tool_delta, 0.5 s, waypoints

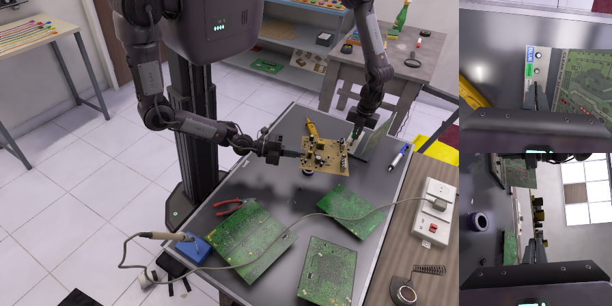R 252 713 731, 97 -2 -24, -2 -100 1, 2. L 529 802 930, 0 100 0, 83 0 -56, 3. Base. Camera 847, 0 70 72, 100 0 0

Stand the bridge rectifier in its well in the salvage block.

R500501500499500500498 L500499510500500500501 B500500500
